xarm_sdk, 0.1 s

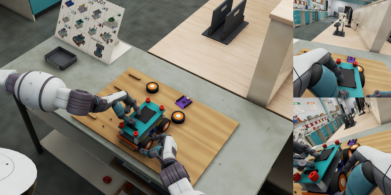R 726 -77 818, -1 82 -57, 100 1 0, 33, tips 21 21 153, 21 94 154, 9 55 79. L 763 25 887, 23 -62 -75, -95 -32 -3, 15, tips 22 -33 153, 23 -83 155, 9 -54 93. Base. Camera 111 -545 1905, 54 42 -72, 61 -79 0
right.set_servo_cartesian([726.0, -76.6, 817.5, -179.5, -55.4, 90.0])
right.set_gripper_position(236)
right.move_thumb(21.4, 21.3, 153.3)
right.move_index(21.4, 94.2, 154.4)
right.move_middle(8.7, 55.3, 78.9)
left.set_servo_cartesian([763.1, 24.9, 887.0, -177.9, -41.3, -72.5])
left.set_gripper_position(104)
left.move_thumb(21.6, -33.4, 152.7)
left.move_index(22.7, -82.7, 155.3)
left.move_middle(9.0, -54.0, 93.3)
base.move(0.0, 0.0, 0.0)

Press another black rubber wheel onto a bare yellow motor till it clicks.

right.set_servo_cartesian([727.4, -70.3, 815.6, -179.2, -55.4, 90.0])
right.set_gripper_position(127)
right.move_thumb(24.2, 57.1, 144.2)
right.move_index(26.6, 58.6, 144.6)
right.move_middle(8.7, 55.4, 78.9)
left.set_servo_cartesian([765.3, 24.9, 873.3, -180.0, -40.6, -71.1])
left.set_gripper_position(143)
left.move_thumb(21.6, -33.3, 152.7)
left.move_index(18.7, -92.1, 155.8)
left.move_middle(8.9, -54.0, 93.4)
